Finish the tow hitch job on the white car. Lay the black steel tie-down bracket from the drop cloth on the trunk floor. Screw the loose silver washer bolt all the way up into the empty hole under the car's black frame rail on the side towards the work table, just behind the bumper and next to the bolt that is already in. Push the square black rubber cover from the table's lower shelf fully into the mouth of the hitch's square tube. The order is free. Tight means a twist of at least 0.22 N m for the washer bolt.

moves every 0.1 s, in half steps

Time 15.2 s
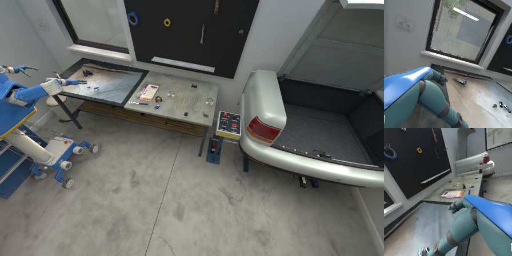C551 R245747571502555584600504495096t515488623i521606624m504606625e267690474 L106757609587550502499506400096t515512623i521394624m504394625e075796529

R499496498 L499498498
Rm500498500
Ri498500500m500481499
Ri496500500m500456485
Ri495500500m501445462
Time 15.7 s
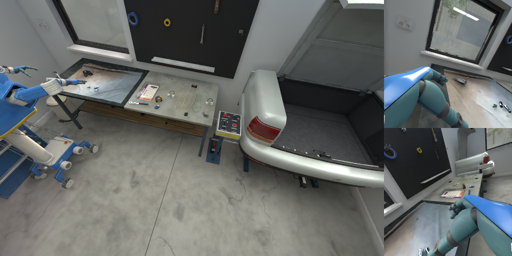C551 R245747571502555584600504495086t515488623i518605624m504571617e267690474 L106757609587550502499505400096t515512623i521394624m504394625e075796529

Rm502460457
Ri498500500m502483470
hold
Rm500499493
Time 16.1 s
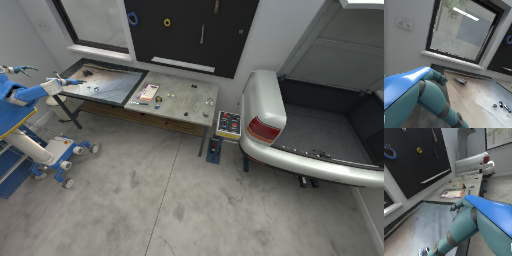C551 R245747571502555584600504495072t515488623i516605624m506544579e267690474 L106757609587550502499505400096t515512623i521394624m504394625e075796529

Rt500501500i500499500m500500495
Rt500512501i500489501 L499498498503502503500
Rt500513501i500487501 L502498499505504506500e482498500
Rt500514501i500485501 L507498502514508514500e459494500
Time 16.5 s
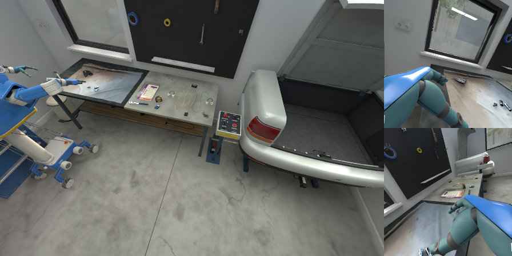C551 R245747571502555584600504495054t515499624i516593625m506544575e267690474 L106758609585552501497507400096t515512623i521394624m504394625e074796529

Rt500513500i500486500 L511500504520514522500
Rt500513500i500487500 L518500506528520531500
Rt500513500i500488500 L522500505532522536500
R499498498t500511500i500488500 L523500507536524541500
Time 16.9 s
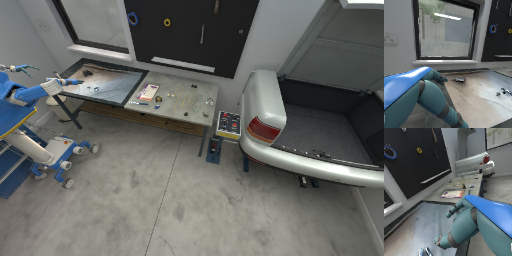C551 R245747571502555584600504495030t515515625i516577625m506544575e267690474 L110759610574568502482523404096t515512623i521394624m504394625e067794531

Rt500510500i500488500 L522502505537524542500
Rt500509500i500495500 L489498499497498497500
Rt500504500
Rt500502499i500495499m500500499 L483502495491496489500
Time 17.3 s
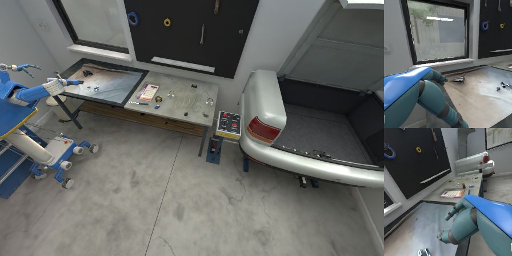C551 R246748571502555584600504495018t515524625i516569625m506544574e267690474 L112759611569572503477526406096t515512623i521394624m504394625e065793532

Rt500501499i500494499m500500497
Rm500500497
Rt500504499i500494499m500500497
Rt500500501i499503501m500500502 B500493501
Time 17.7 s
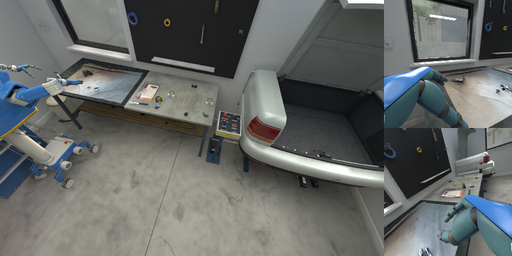C551 R246747571502555584600504495012t515526623i516562624m506544571e266690474 L111759611572569502480524405096t515512623i521394624m504394625e065793532

Rt500506499i500496499 B500481502
Rt500499501i500504501m500500503 B501466504
Rt500500501 B501452506
B502443508
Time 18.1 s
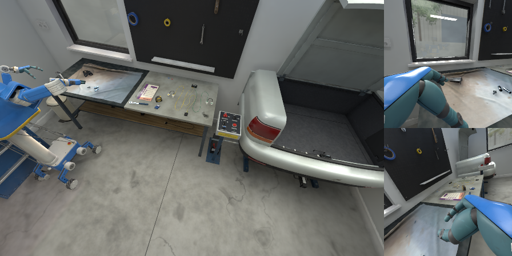C551 R256746570501555584600503496013t515526624i516566625m506543574e278691472 L121759607573568503481524405096t515512623i521394624m504394625e076793528

L520494497 B502437508
L510496497501500502500 B502438508
L499498498 B502443508
B502453507
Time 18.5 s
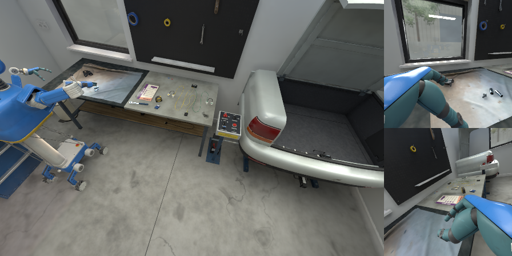C551 R282747567499555584600504499013t515527625i516566626m506543574e303691471 L145759601572569505483524404096t515512623i521394624m504394625e100793522

B501465505
B500480503
hold
hold
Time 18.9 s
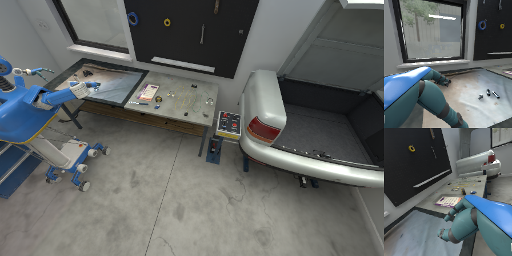C551 R288747566498555584600504500013t515527625i516566626m506543574e313690472 L151759600572569505484524404096t515512623i521394624m504394625e109793519

hold
hold
hold
hold
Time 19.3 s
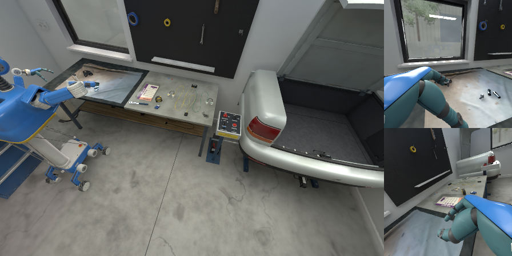C551 R286747567498555584600504500013t515527625i516566626m506543574e312690471 L150759600572569505484524404096t515512623i521394624m504394625e109793519

hold
hold
hold
hold
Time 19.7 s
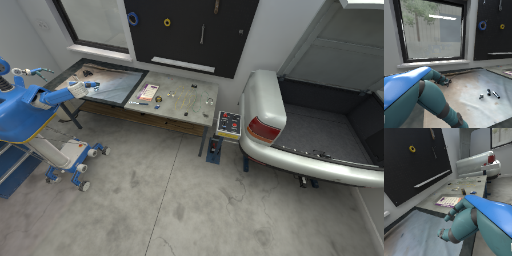C551 R287747567498555584600504500013t515527625i516566626m506543574e313691471 L150759600572569505484524404096t515512623i521394624m504394625e109793519

hold
hold
R500498497
R503500498501502504500
R506504495500504513500
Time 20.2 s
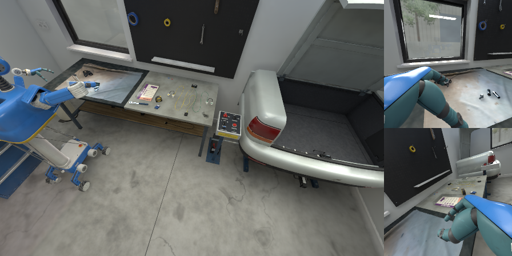C551 R287747567498555584600504499013t515527625i516566626m506543574e313691470 L150759600572569505484524404096t515512623i521394624m504394625e109793519

R511506494500506520500
R516510491501510529500
R517512490503512535500
R516514488505514546500
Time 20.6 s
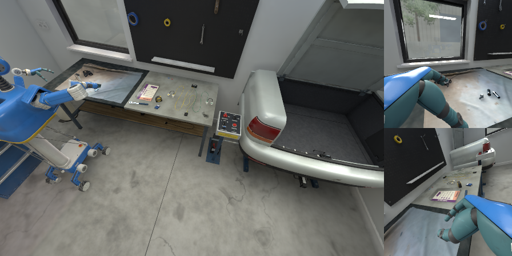C551 R289749565494554584597521494013t515527625i516566626m506543574e313692465 L150759600572569505484524404096t515512623i521394624m504394625e109793519

R511516492506516555500
R507516492512518566500e506528451
R500512497515520574500e507540450
R490506503520522587500e509556446
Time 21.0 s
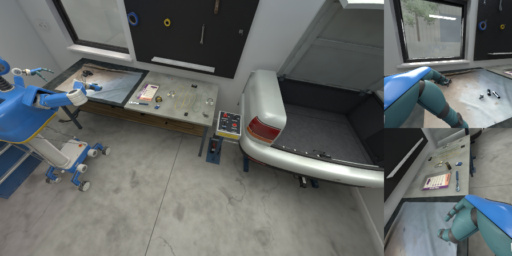C551 R291752565484543589580559486013t515527625i516566626m506543574e315697456 L150759600572569505484524404096t515512623i521394624m504394625e109793519

R483498510523522598500e507566452
R471486519530522607500e507574452
R467470529534522617500e506584461
R461452539537522624500e505596474
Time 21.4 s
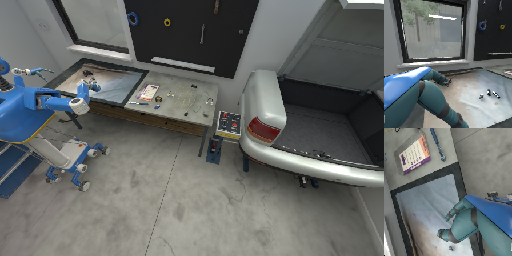C551 R286750568478512597522597493013t515527625i516566626m506543574e316710447 L150759600572569505484524404096t515512623i521394624m504394625e109793519

R465434546542522633500e502608489
R471418551542520641500e500618503
R481408554542516648500e495620524
R493404558543512652500e489626546
